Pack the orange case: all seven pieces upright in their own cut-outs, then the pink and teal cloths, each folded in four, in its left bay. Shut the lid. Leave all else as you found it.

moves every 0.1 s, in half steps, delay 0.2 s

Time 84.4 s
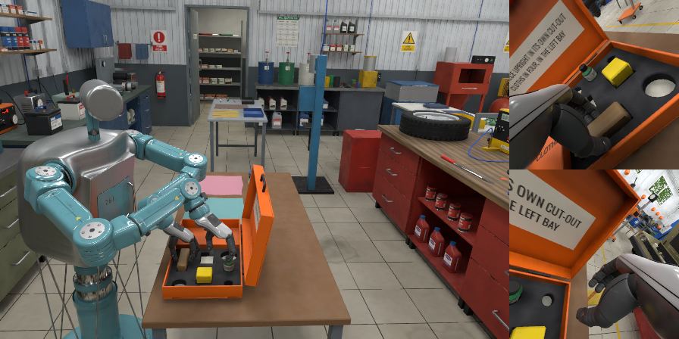C520 R476657487500600500589500455041t515519624i521574626m504574625e402624448 L441685523500600500400500495038t515481624i521428625m504428625e443623588

L500482500
L500462500
L500434500e507460500
L502412504e510424500
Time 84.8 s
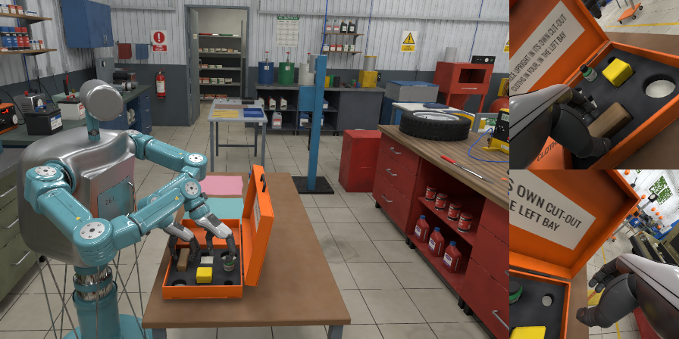C520 R476657487500600500589500455041t515519624i521574626m504574625e402624448 L441682523500600500400500495038t515480624i521427625m504426625e443621588

L507408522500502500500e514398519
R499500502 L513418545502506501500e516412547
R494500515500496500500 L523448573502510501500e519448583
R490500532500492500500 L530478595500514500500e517476611
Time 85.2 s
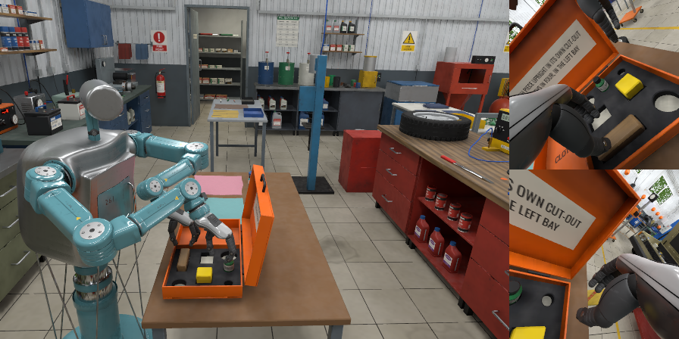C520 R476657486500600500589500455041t515519624i521574626m504574625e402624448 L442665526501600500400501496038t515480624i521427625m504426625e446604593

R483500556500486500500 L533492605500514500500
R475500575500480500500 L530496605502514501500
R470500586500476500500 L531498603502514501500
R470500591500476500500 L531498603500514500500
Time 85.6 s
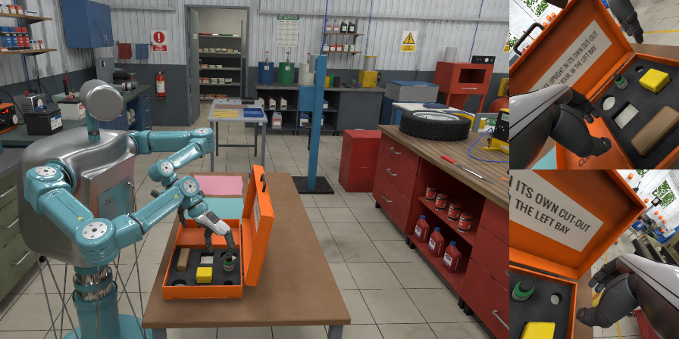C520 R474657495500600500592500462041t515519624i521574626m504574625e404625451 L448659546501600500400501506038t515480624i521427625m504426625e448600618

R469500595500476500500 L531496603500514500500
R468500597499474502500e527498542 L532496606502516501500
R467500594499474502500 L533496605502516501500
R469498592500476500500 L533498605500514500500
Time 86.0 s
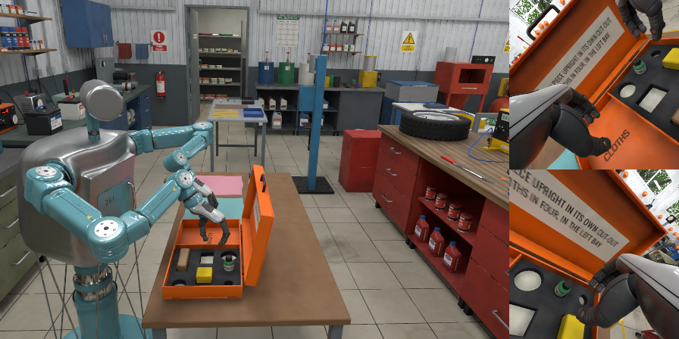C520 R468657512501600500597499476041t515519624i521574626m504574625e408626456 L454659565501600500401500515038t515480624i521427625m504426625e444601640

R471500589502476501500 L531498603500514500500
R473500583502478501500 L532496606500514500500
R478500565500484500500 L532496606500514500500
R485500543500488500500 L533496605500514500500
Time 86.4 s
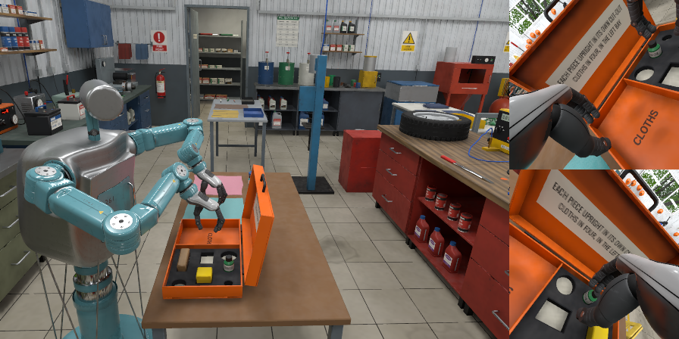C520 R461657534500600500600500497041t515519624i521574626m504574625e414627468 L462658590500600500404500527038t515480624i521427625m504426625e421604671

R494500523 L531496603500514500500
L534496603500516500500
L541496600500516500500
L552498591500518500500
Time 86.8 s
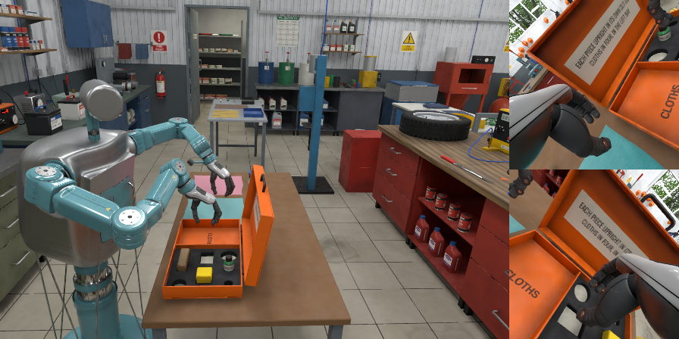C520 R458657542500600500600500504041t515519624i521574626m504574625e415627472 L468657609500600500407500536038t515480624i521427625m504426625e407606681

L573498564501520498500
L592498531501522498500
L599498493503520499500e585482461
L600500464503518499500
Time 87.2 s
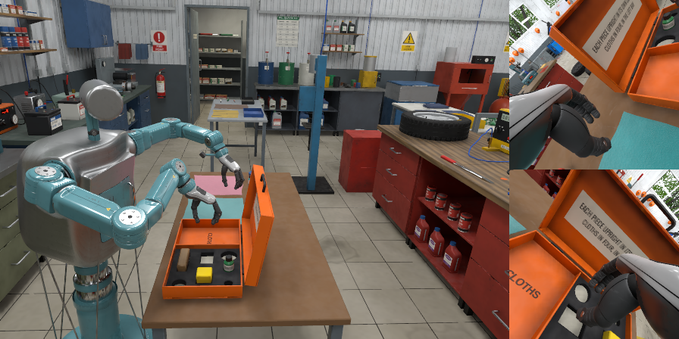C520 R458656542500600500600500504041t515519624i521574626m504574625e415627472 L479657628500600499412500548038t515480624i521427625m504426625e401607684

L597496450501516498500
L593500445500516500500
L590500445501514498500
L584502448501512498500
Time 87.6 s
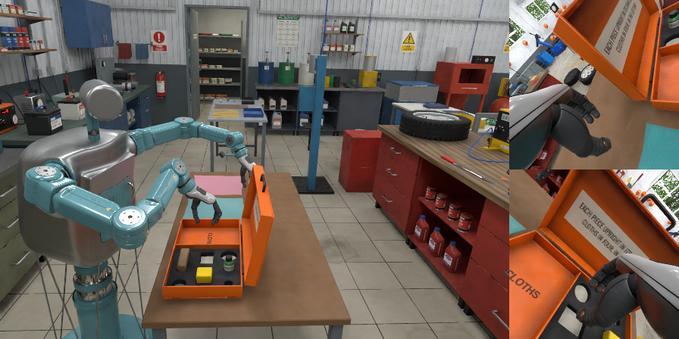C520 R459657542500600500600500504041t515519624i521574626m504574625e415627472 L500656622499600500420500559038t515480624i521427625m504426625e419604673

L567502458501510498500
L546502471501508498500
L523500484
hold
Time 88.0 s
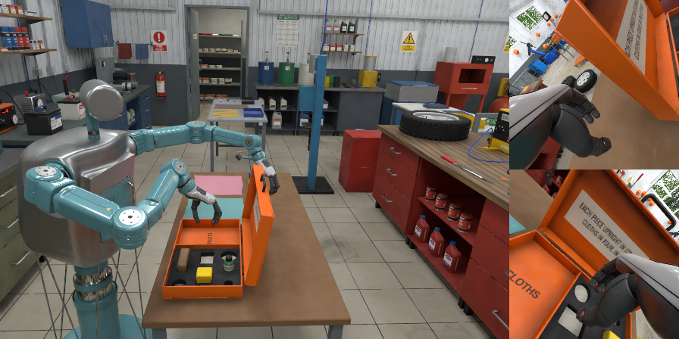C520 R459657542500600500600500504041t515519624i521574626m504574625e415627472 L517657612499600500426500567038t515480624i521427625m504426625e435605657

L500500500
hold
hold
hold
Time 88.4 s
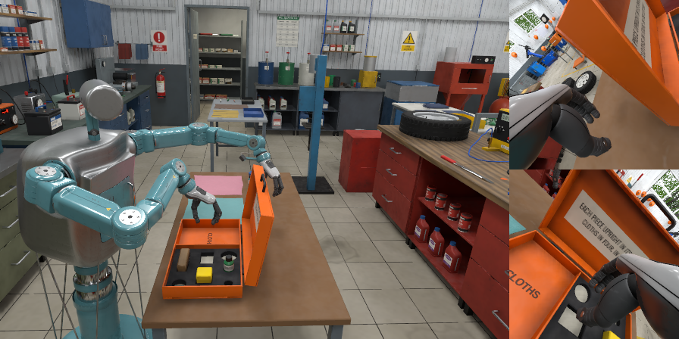C520 R458657542500600500600500504041t515519624i521574626m504574625e415627472 L520657610500600500427500568038t515480624i521427625m504426625e437605653

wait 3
B501503503
B503511513
B505522527
B506533541
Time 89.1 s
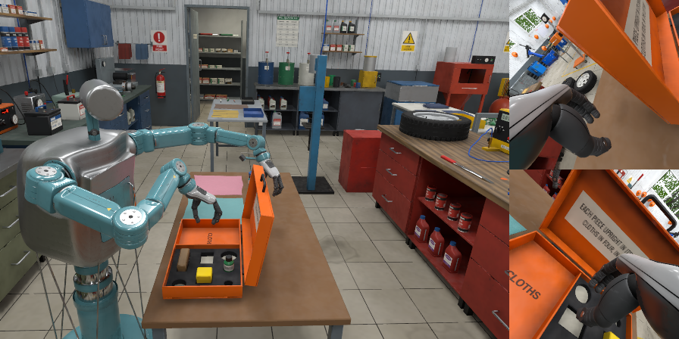C520 R459657543500600500600500505041t515519624i521574626m504574625e416627473 L520656612500600500426500567038t515480624i521427625m504426625e437605654

B508543553
R499500504 B509550562
B510554567
B510557570
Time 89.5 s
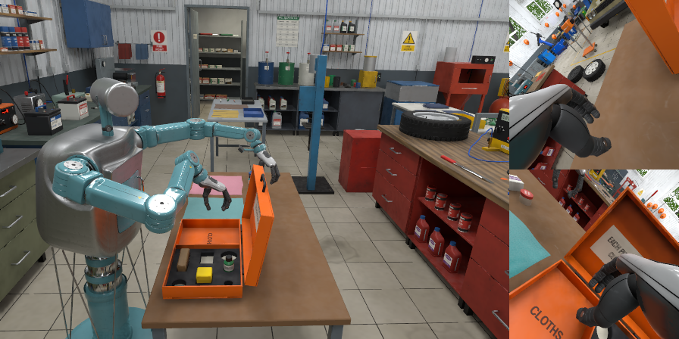C520 R466657575500600500598500518041t515519624i521574626m504574625e431627495 L517656652500600500417500556038t515480624i521427625m504426625e431605677

B509557571
B509554568
B509549562
B508543554
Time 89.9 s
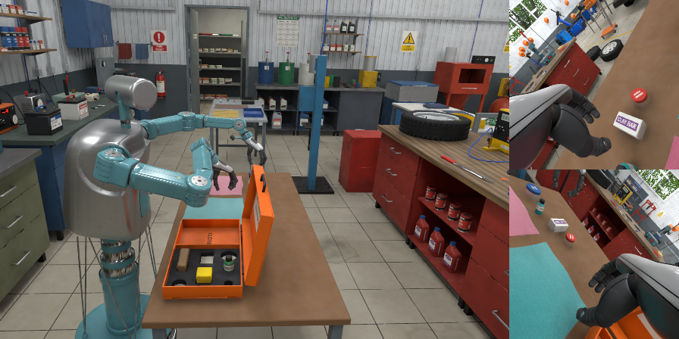C520 R469657627500600500592500539041t515519624i521574626m504574625e451627540 L502657712500600500407500537038t515480624i521427625m504426625e412605718

B506534543
B504523530
B503512515
hold
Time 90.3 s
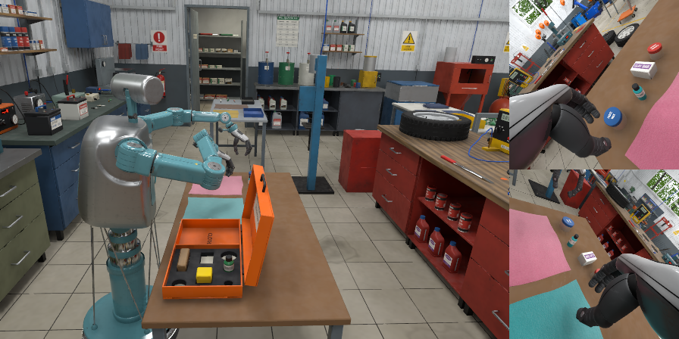C520 R463657663500600499585500553041t516519624i521574626m504574625e460627578 L483657753500600500403500522038t515480624i521427625m504426625e391605746

hold
hold
hold
hold
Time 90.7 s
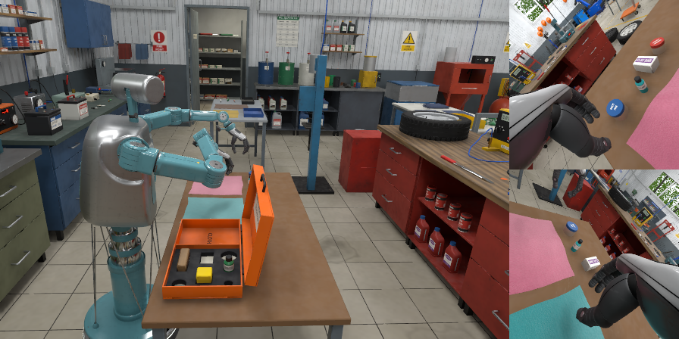C520 R463657665500600500584500554041t515519624i521574626m504574625e461627584 L481657755500600500402500521038t515480624i521427625m504426625e388605750

hold
hold
R515500503t500498500i500503500m500503500 L507500483500496500500t500503500i500497500m500498500
R536500508t500492500i500508500m500509500 L516500462500494500500t500507500i500493500m500493500
R563500511t500487500i500514500m500514500 L528500437500490500500
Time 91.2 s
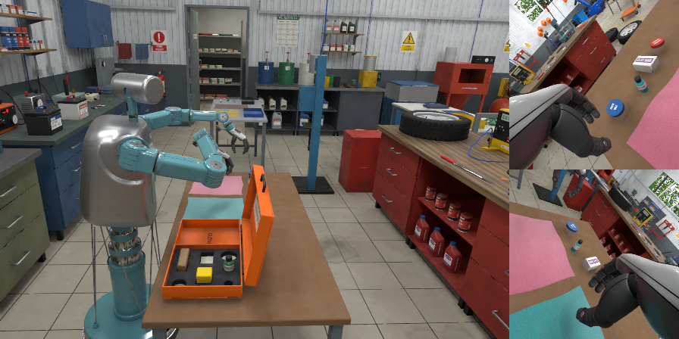C520 R462657666500600500584500554041t515519624i521574626m504574625e461627584 L481657755500600500402500521038t515480624i521427625m504426625e388605750

R580500514t500488500i500512500m500512500 L536500418500484500500
R592500517t500492500 L544500404500482500500
R599500519 L544500399500482500500e545478470
R602498521 L543500401500482500500e549474463
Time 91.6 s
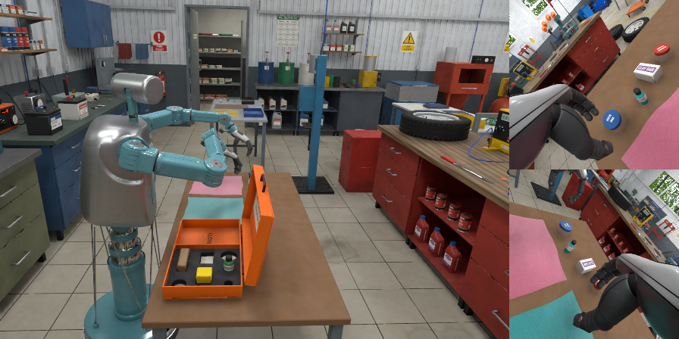C520 R474657668500600499584500554064t515508624i521587626m504587625e461626584 L486657744500600500401500513051t515486624i521420625m504420625e391604749

R600498520501502498500 L539500411500484500500
R596498519 L531500429500486500500
R590500518 L521500451500490500500
R570500514 L511500473
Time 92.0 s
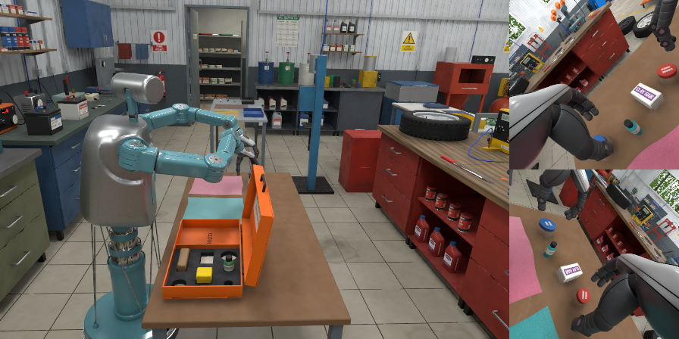C520 R498657672499600499584501554070t515504624i521589626m504589625e461621590 L496657721500600500400500500052t515487624i521420625m504419625e403599739

R548498508
R524498504
R508500503
hold
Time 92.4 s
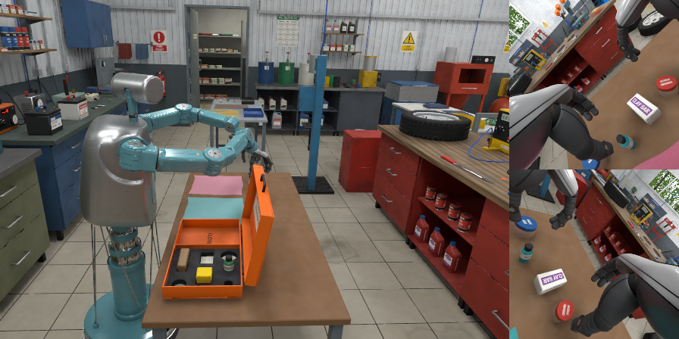C520 R510657674499600500585501553070t515504624i521589626m504589625e459618596 L498657716500600500400500496052t515487624i521420625m504419625e405599738

hold
hold
R500520500t500505500i500496500m501495500 L500518500t500495500i500505500m500505500
R498542499 L502538501
R499570497e497530493 L502564501t500498500i500501500m500501500
